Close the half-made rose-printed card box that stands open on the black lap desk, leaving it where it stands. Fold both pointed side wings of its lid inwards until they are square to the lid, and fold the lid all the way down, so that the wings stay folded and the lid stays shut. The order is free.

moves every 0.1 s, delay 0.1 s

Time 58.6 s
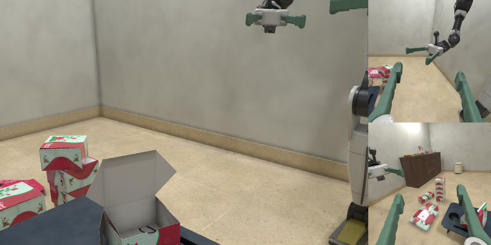C516 R561498490486507401401495514124e576420597 L597492462449507586586503551124e686420395

hold
R500501500 L500501500
R501504501e500503500 L500504501e500504499
R501508501e499507500 L501508501e500508497
R501511501e498510500 L501511501e500512495
R500513501500500500500e497512500 L500513500e499514494
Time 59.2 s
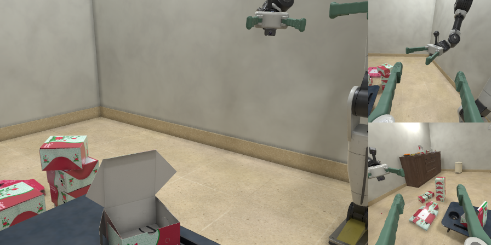C516 R562502490486507401401495514124e576423597 L597495462449507586586503551124e686423394

R500517501e497515500 L501516501501500499500e499518493
R500519500e497518500 L501519500e499520492
R500521500500500500500e498520499 L500521500e499522494
R500523500e500522497 L499524500e498523497
R500525500e501523496 L499525500e498524499
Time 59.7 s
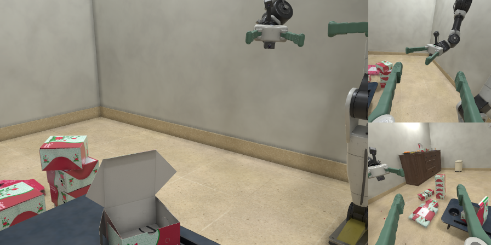C516 R562513491486508401401495514124e575434596 L597507463449507586586502551124e685434391

R500523500e500522497 L500523500e499523498
R499520499e498519499 L500519499e499520495
R500519499e498518500 L500519499e499519494
R500519500e498519500 L500520500e499520495
R500521500e499520499 L500521500e499521497
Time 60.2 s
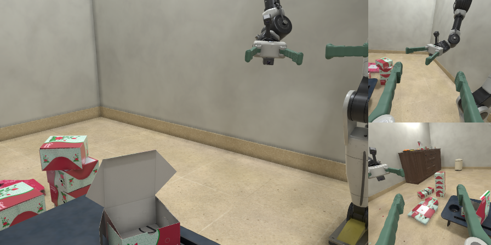C516 R562525490486507401401495514124e575445595 L597518463449507586586502551124e685446389

R500522500e500521498 L500522499e499521498
R500520500e499519499 L500520499e500520497
R500520500e499519499 L500520500e499520497
R500521500e500520498 L499521500e499521498
R500521500e500520498 L499521500e499520498
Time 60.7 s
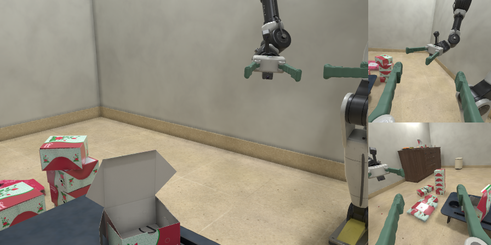C516 R562537490486508401401495514124e575456594 L597530463449507586586502551124e684458388

R499521499e500520497 L500521500e499520498
R500520499e500520498 L500521500e499520498
R500520500e499519499 L500520500e499520497
R500521500e500520498 L500521499e499520497
R500521500e500520498 L500521499e499520497
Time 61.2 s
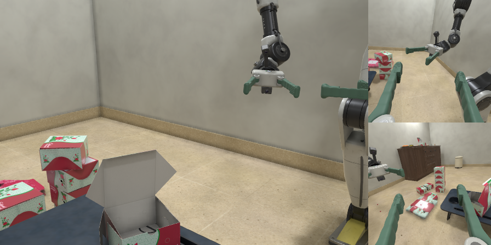C516 R562548490486507401401495514124e574467593 L597542462449507586586502551124e684469387

R500520500e499519498 L500520500e499520497
R499521500e499520497 L500521501e499521498
R499521500e499520497 L500521500e499521497
R500520500e499519499 L500520500e499520496
R500521500e500520498 L500521500e499520496
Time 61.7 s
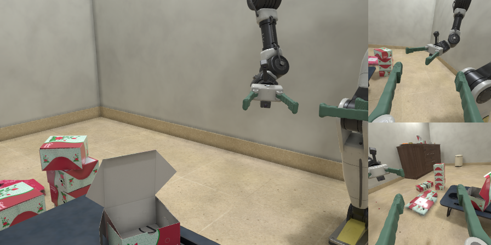C516 R561559490486507401401495514124e574478592 L597553462449507586586502551124e683481386

R500521500e499520498 L500521500e499521496
R500521500e499520498 L500521500e499521495
R500519500e498519499 L500520500e499520494
R500520499e498519498 L499520500e499521494
R500521499e498520498 L499520499e499521494
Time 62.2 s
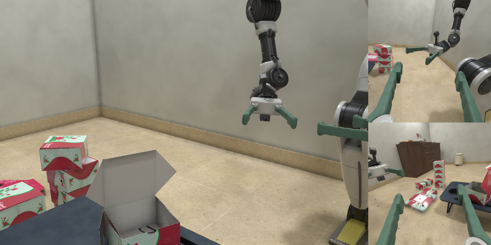C516 R561571490486507401401495514124e573489591 L597564462449507586586502551124e682492383

R500521500e498520498 L500520500e498521494
R499519500e497519499 L500520500e498521493
R500520500e497520499 L500520500e499522493
R500521500e497521498 L500521499e499522493
R500520500e497520498 L500520499e499522493
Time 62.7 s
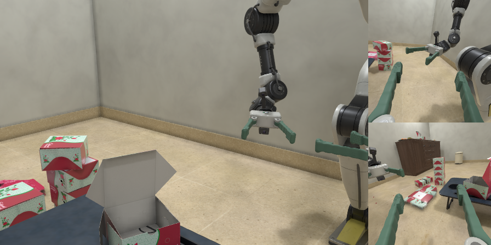C516 R561582490486508401401495514124e572500590 L597576462449507586586502551124e682504379

R500520500e498520499 L500520500e499522493
R500520500e498520499 L499520500499500501500e499522492
R500520499e497520498 L499520500e499522492
R499519499e496520498 L500519499e499521492
R499517500e496518500 L500517500e499520491
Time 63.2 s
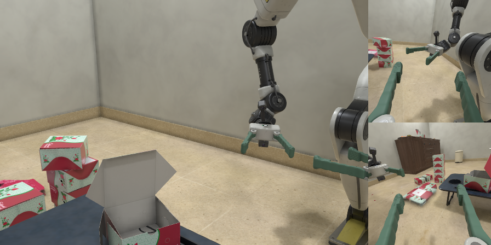C516 R561593490486507401401495514124e570511589 L597587462449507586586503551124e681516375

R499514500e495516502 L500514499e499519489
R500510500e496512501 L500510500e500515491
R500507500e498509499 L500507500e500509496
R501504500e500505498 L500504500e500505499
R500502500
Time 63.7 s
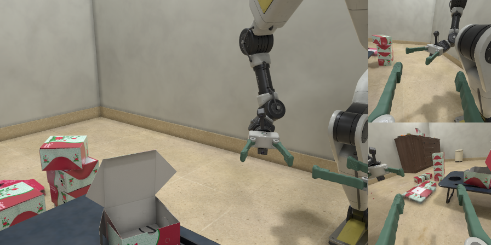C516 R561598490486507401401495514124e568517589 L597592462449507586586503551124e681523372

L500501500
hold
R500501500499500500500
hold
R498499499502502500460
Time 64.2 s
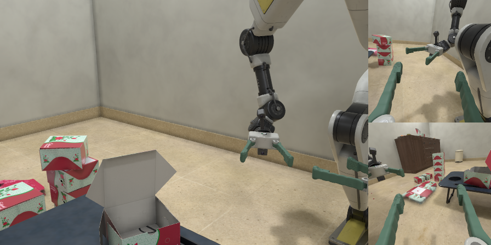C516 R561598490486507401401495514124e569517589 L597592462449507586586503551124e681523372

R492496496507505497460
R487494493512508495460
R482492490516510493460
R479490489518512491460e481474514
R478489489519513491460
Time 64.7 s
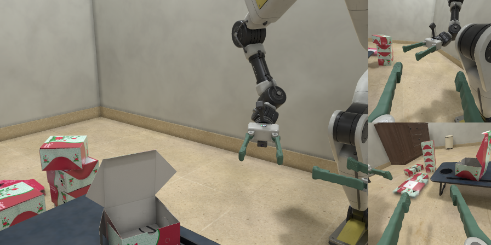C516 R553594485473531409404500529084e560507595 L597592462449507586586503551124e681523372

R478489489518514492460
R477490489517514492500
R477490489517514492500
R476490489516514493500
R476491488515515493500
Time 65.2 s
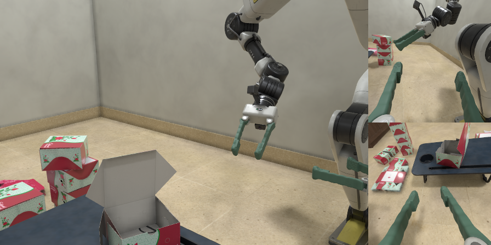C516 R541588478459562434415500553044e554504594 L597592462449507586586503551124e681523372

R476491488515515493500
R480492491512512494500
R487495494507508496500
R491498496504506498500
R492498496504505499500
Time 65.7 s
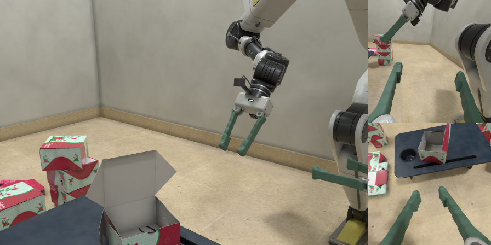C516 R532584474454577455427496568044e555514586 L597592462449507586586503551124e681523372

R492498496504504499500
R491498496503504499500
R491498496503505498500
R491497496503505498500
R491497496504505499500
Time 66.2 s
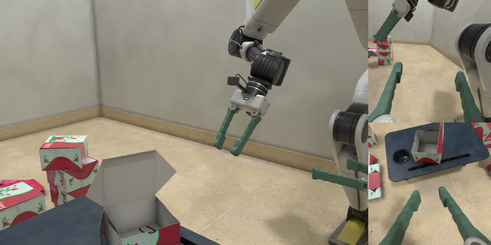C516 R527583471453580464433494574044e556521579 L597592462449507586586503551124e681523372

R493497495504505499500e497518477
R494497493503504498500e475508472
R492498495503504498500e457496469
R491499496503505499500e450490466
R490499496503505499500e452486466
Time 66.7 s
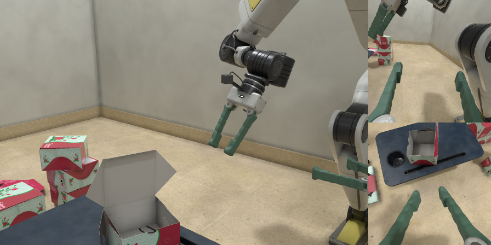C516 R523581468452583472439491579044e542523564 L597592462449507586586503551124e681523372

R489498497503505499500e458486471
R489498496503505498500e470487478
R490498495503504498500e481490483
R491498496502504499500e488495488
R492497495502504499500e494498491
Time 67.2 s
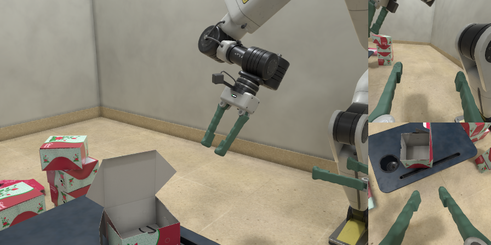C516 R517580466452585480446488583044e527517552 L597592462449507586586503551124e681523372

R492497495502505499500e496500493
R491497494502505499500
R491498495502504499500
R491498494502504498500
R482497489502508498500e506511485
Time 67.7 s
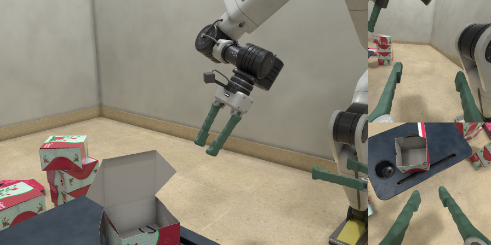C516 R513579463452587488453486587044e526517547 L597592462449507586586503551124e681523372

R466495479501514498500e510517474
R461495477501514499500e512518471
R470497482500511499500e512515477
R482498490499506500500e508509487
R492499496e503503496
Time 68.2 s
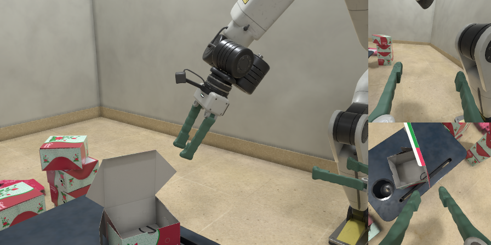C516 R497577453454589499471486595044e532525535 L597592462449507586586503551124e681523372

R498500499
hold
R500500500500500500500
hold
hold
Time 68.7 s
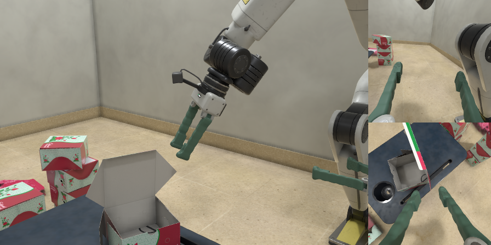C516 R497577453453588499472486595044e532526535 L597592462449507586586503551124e681523372

R499509502500501500482e510507502
R497518503e522515504
R495526503e533521503
R493529504499501500500e537522501
R494525503e529516500
